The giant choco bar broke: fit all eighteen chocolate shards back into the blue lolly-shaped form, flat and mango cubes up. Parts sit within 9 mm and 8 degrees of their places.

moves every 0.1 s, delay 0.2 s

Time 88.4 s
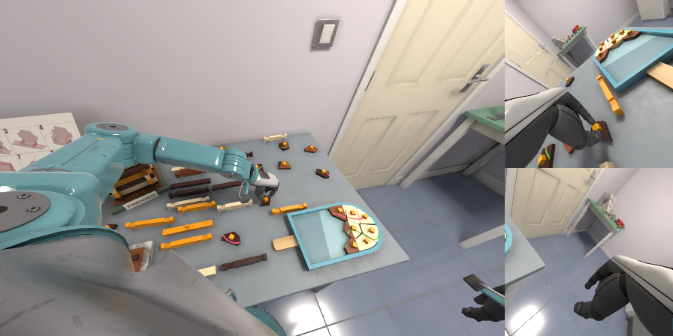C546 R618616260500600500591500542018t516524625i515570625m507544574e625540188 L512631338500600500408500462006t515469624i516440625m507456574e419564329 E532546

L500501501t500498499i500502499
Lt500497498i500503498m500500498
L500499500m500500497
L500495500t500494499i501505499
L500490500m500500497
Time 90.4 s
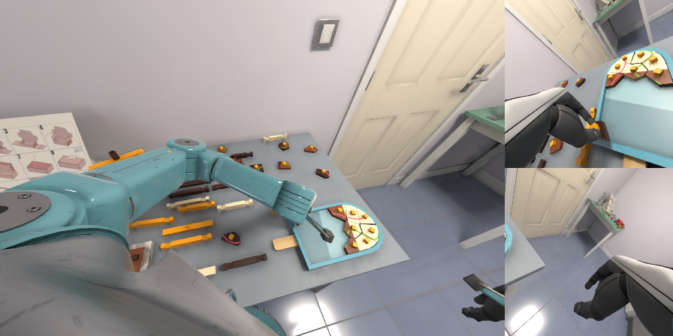C546 R618616260500600500591500542018t516524625i515570625m507544574e625540188 L537621316500600500445500416003t515466625i516441626m507456569e458575329 E532546

hold
hold
L501503500500498500500t501495499
L502507501500496500500
L501509501500496500500
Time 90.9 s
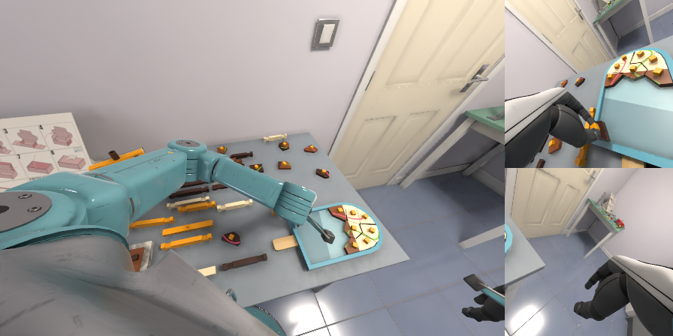C546 R618616260500600500591500542018t516524625i515570625m507544574e625540188 L537622316500600500446500416003t515466625i516441626m507456569e458575329 E532546

L501509500
L500508500
L500508500
L499507501
L498505501
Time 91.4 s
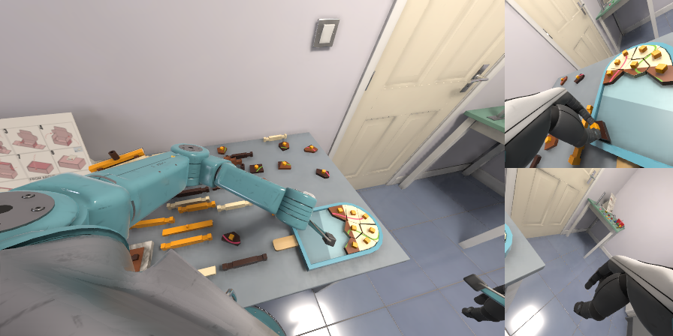C546 R618616260500600500591500542018t516524625i515570625m507544574e625540188 L538627316500600500449500414003t515466625i516441626m507456569e459578327 E532546

L498504502
L498503501
hold
L499501500
hold
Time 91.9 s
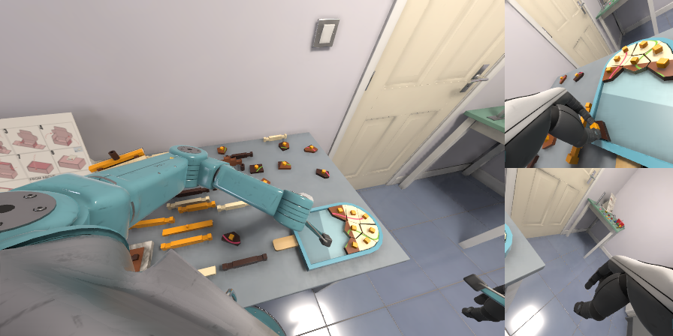C546 R618616260500600500591500542018t516524625i515570625m507544574e625540188 L537628317500600500449500414003t516466625i516441626m507456569e458578327 E532546

hold
Lt501498499i500503499
L500500500t499500500i500501500
L500499500t500501500i500499500
L500497500t500502500i500498500
L500492500t500502500i500497500
L498487500500502500500t500503500i500497500
L488484497501510500500t500507500i499492500m500500502
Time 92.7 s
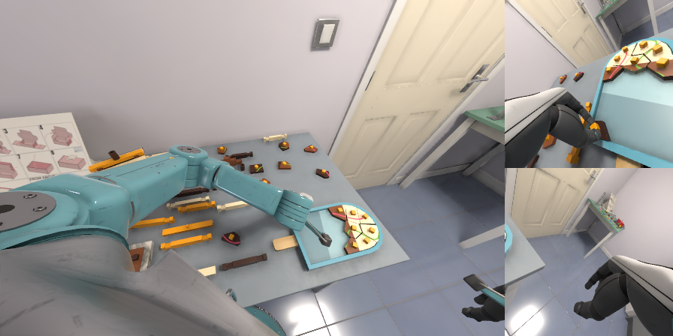C546 R618616260500600500591500542018t516524625i515570625m507544574e625540188 L537628317500600500449500414006t515468625i516440626m507456569e458578327 E532546

L476484495501519500500t500507500i499492500e467482512
L465488492500527500500e449477511
L459491491499532500500m499500502e438475506
L456495489499534500500m499500502e433474499
L455497490500535500500m500500502e435472493
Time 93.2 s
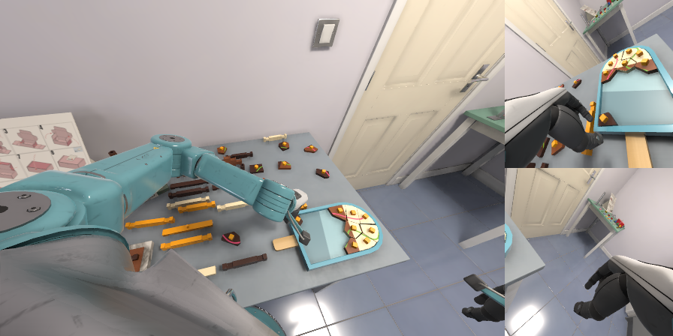C546 R618616260500600500591500542018t516524625i515570625m507544574e625540188 L526621314500600501425500434017t515476625i515431626m507456571e438569332 E532546

L455499490500535501500m500500502
L455500489499535501500
L456502490499534501500
L458504491499533500500
L462506492499530500500
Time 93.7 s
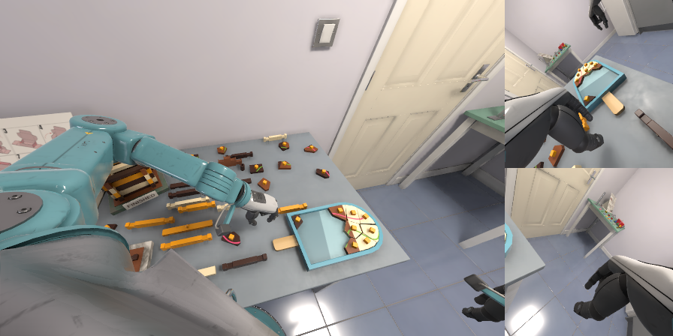C546 R618615260500600500591500542018t516524625i515570625m507544574e625540188 L502619309499600501400499491018t515476625i515430626m506456574e407554325 E532546

L467507493499527500500
L476508495499519500500
L486508497500511500500
L494506499500505500500
hold
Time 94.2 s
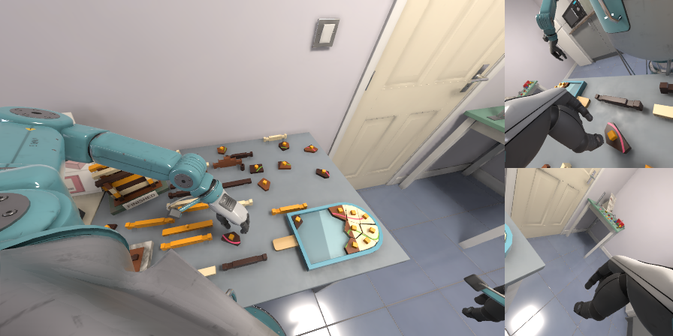C546 R618615260500600500591500542018t516524625i515570625m507544574e625540188 L485622305501600500406500535018t515476625i515430626m506456574e396549317 E532546

hold
hold
L498508498500498501500t500493500i500507500
L495516496500496501500
L495519497500496501500t500494500i500507500
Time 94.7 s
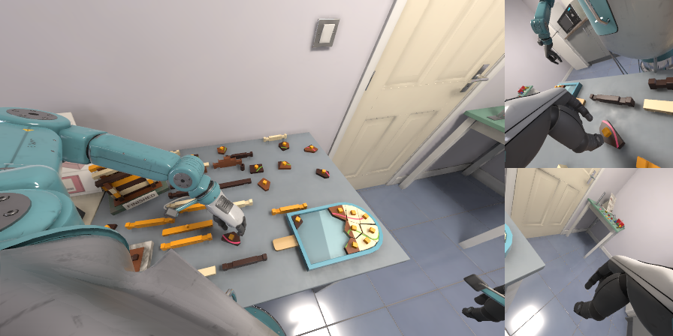C546 R618615260500600500591500542018t516524625i515570625m507544574e625540188 L484624305501600500407500537018t515476625i515430626m506456574e396549317 E532546

L497516499t500495500i501507500
L499511499500499500500t500495500i501507500
L500507499t500494500i501507500
Lt500498499i500503499
Lt500495498i500506498m500501499
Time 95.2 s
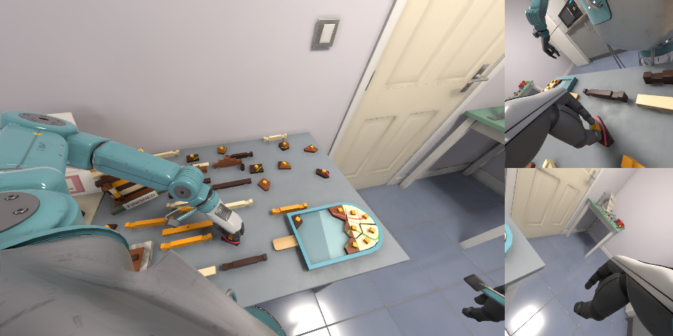C546 R618615260500600500591500542018t516524625i515570625m507544574e625540188 L483631303500600500406500533004t515467625i516441626m506456574e397551317 E532546

Li501505498m500500497
hold
L500497500m500500497
L500493500
L500488500
